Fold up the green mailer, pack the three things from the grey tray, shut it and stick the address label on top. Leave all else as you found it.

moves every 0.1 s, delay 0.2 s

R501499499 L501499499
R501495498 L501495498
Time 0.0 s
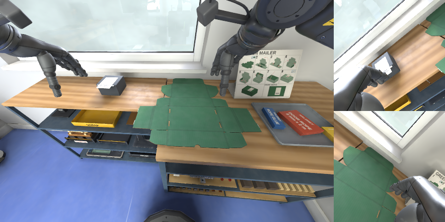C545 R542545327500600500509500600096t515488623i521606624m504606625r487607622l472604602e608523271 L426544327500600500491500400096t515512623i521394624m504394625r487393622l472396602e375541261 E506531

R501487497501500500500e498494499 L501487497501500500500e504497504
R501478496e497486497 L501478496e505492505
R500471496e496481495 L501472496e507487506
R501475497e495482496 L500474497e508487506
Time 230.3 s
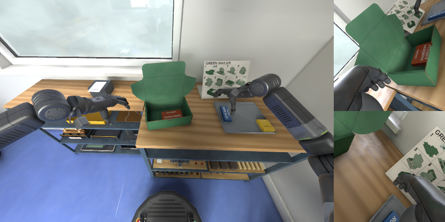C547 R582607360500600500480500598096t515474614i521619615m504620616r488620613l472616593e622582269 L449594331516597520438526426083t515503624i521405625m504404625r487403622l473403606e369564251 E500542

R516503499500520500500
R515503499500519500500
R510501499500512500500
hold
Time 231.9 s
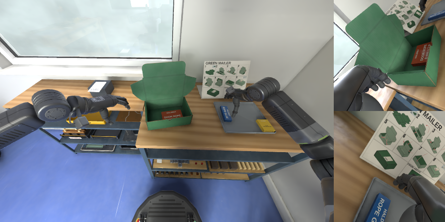C547 R590612360500600500511500599096t515474614i521619615m504621616r488620613l472616593e623583268 L449594331516597520438526426083t515503624i521405625m504404625r487403622l473403606e369564251 E500542

R501527501e499506496
R500514500
R500505499
hold
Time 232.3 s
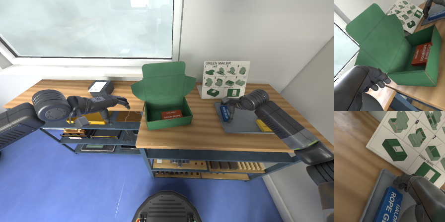C547 R590624360500600500510500599096t515474614i522620615m504620616r488621613l472616593e622587266 L449594331516597520438526425083t515503624i521405625m504404625r487403622l473403606e369564251 E500542

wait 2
Rt500502502i500497502m500498502r500497502l500497503
Rt500508505i500491506m500492506r500491506l500492507
Rt500512507i500488508m500488508r500487508l500489508
Ri500487507m500487507r500488507l500490507
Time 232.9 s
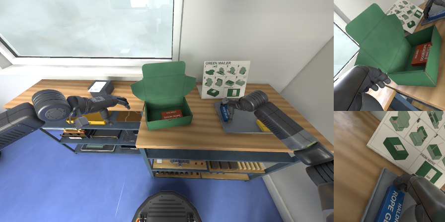C547 R590625360500600500511500599096t515475615i521619616m504620617r488620614l472614595e622587266 L449594331516597520438526426083t515503624i521405625m504404625r487403622l473403606e369564251 E500542

Rt500506504i500495502m500487504r500488504
Rt501499499i499494502m500501499r500499500
Rt500506500i499494502m500502498r500501500
Rt500514503i499492503m500501499r500499501
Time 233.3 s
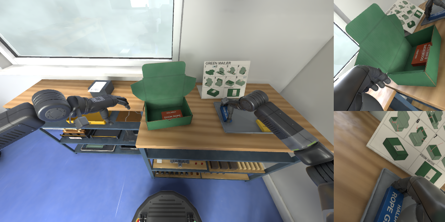C547 R590624361500600500511500599096t515479619i522610622m504607625r487607621l472603603e622587266 L449594332516597520438526426083t515503624i521405625m504404625r487403622l473403606e369564251 E500542

Rt500515504i500492503m500497500r500499500
Rt499513504i500486505m500492503r500497501l500499501
Rt498514504i500484506m500491503l500497502
R500500500t497513503i500482506
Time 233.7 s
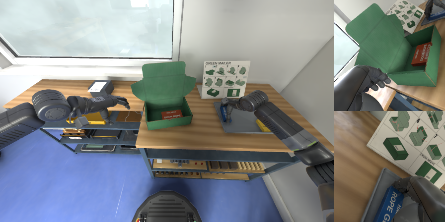C547 R590624360500600500511500599096t516484620i521612622m504610623r487609621l472603603e622587266 L449594332516597520438526426083t515503624i521405625m504404625r487403622l473403606e369564251 E500542

Ri500483506m500492502r501496501
hold
R500493499
R500478499
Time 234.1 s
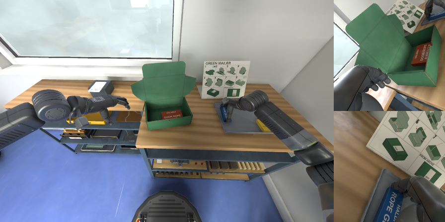C547 R590624361500600501511499599096t515483621i521611622m504609625r487608621l472600605e622587266 L449594332516597520438526426083t515503624i521405625m504404625r487403622l473403606e369564251 E500542

R497465500500496500500
R491463499500489500500
R486469499500484500500
R484477499500482500500
